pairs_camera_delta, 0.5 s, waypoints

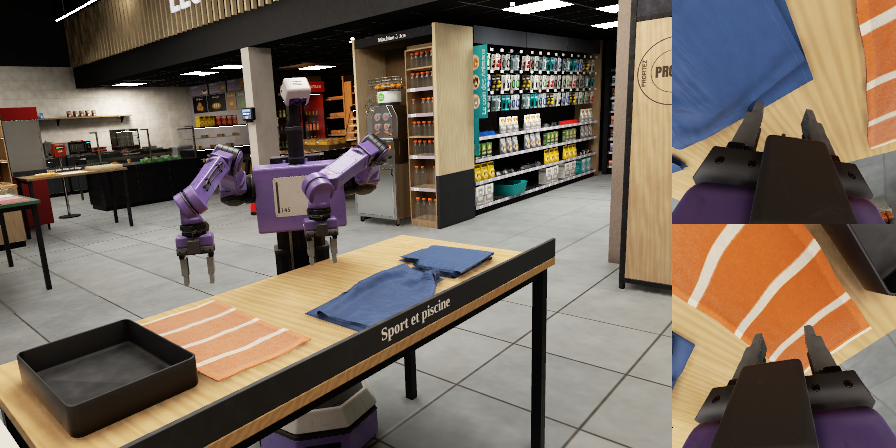R -369 150 1410, 7 99 15, -99 9 -13, 56. L -38 103 1526, 7 98 20, -99 9 -12, 56. Base. Camera 1361, -7 -98 -20

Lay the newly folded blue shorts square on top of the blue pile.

R: position x=+68 y=-11 z=+34 rotation rx=+0.8 ry=-5.8 rz=-1.0 grip=+3 | L: position x=+47 y=+0 z=-8 rotation rx=+1.5 ry=+21.2 rz=+4.5 grip=+3 | base forward=+0 left=+0 turn_left=+0.0
